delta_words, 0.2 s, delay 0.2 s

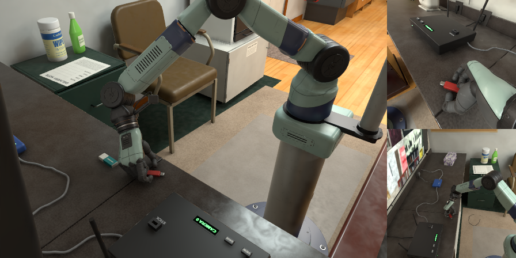R -107 589 592, 48 88 -6, -11 0 -99, 20, tips 17 22 107, 17 72 108, 6 44 74, -10 40 66, -21 39 59. Camera 590, 0 59 81, 100 0 0

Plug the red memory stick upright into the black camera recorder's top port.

R down 6 near 1 tipaway 0 close 1t500502500i501497500m500500500r500500500l500500500
